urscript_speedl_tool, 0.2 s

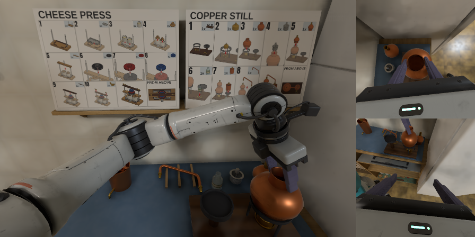R 405 260 -90, -6 73 68, 100 0 9, 128. L 287 343 326, 44 89 9, 19 0 -98, 58. Base. Head 37 26. Camera 1391, 0 44 90, 100 0 0

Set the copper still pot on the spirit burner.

speedl(in_tool([0.000, 0.000, 0.000, 0.00, 0.00, 0.00]), a=5) # right
rq_move(0) # right
speedl(in_tool([0.002, -0.001, -0.004, -0.01, 0.00, -0.01]), a=5) # left
rq_move(92) # left
set_base([0.000, 0.000, 0.00])
set_head([0.00, 0.00])
